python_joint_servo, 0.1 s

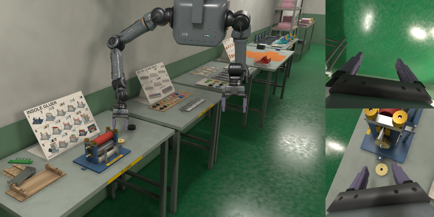R joints 12 62 -68 88 -4 -17 -112, 383 -385 95, 48 13 -87, 26 -97 0, 66. L joints -11 6 0 126 1 -95 -1, 417 279 331, 34 8 -94, 2 100 10, 94. Torso joints 715. Base. Camera 1863 321 908, -89 -26 -38, -29 96 2
right.servo_j([0.215, 1.079, -1.195, 1.530, -0.066, -0.297, -1.949])
right.gripper.move(0.066)
left.servo_j([-0.193, 0.099, 0.000, 2.206, 0.012, -1.663, -0.009])
left.gripper.move(0.094)
torso.move(0.715)
base.move(0.000, 0.000, 0.000)

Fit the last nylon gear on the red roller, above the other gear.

right.servo_j([0.217, 1.013, -1.207, 1.428, -0.055, -0.261, -1.972])
left.servo_j([-0.193, 0.098, 0.000, 2.206, 0.012, -1.662, -0.010])
